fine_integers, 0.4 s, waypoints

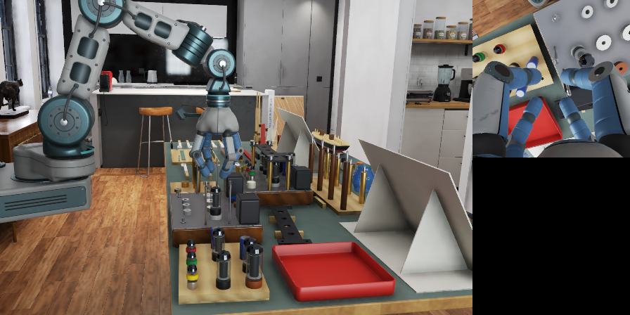R 424 -276 211, 0 0 -100, 100 0 0, 43, tips 0 -31 157, 31 0 157, 0 31 157, -31 0 157. Base. Camera -113 -1197 470, 53 82 -21, 84 -54 2
42385,-27563,21099,-22220,-22150,-4,4300,0,-3106,15707,3074,0,15729,0,3093,15724,-3094,0,15739,0,0,0

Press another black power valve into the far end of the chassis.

36993,-37822,13358,-17586,-26018,37,4317,0,-3114,15704,3085,0,15724,0,3056,15717,-3068,0,15734,1,0,5
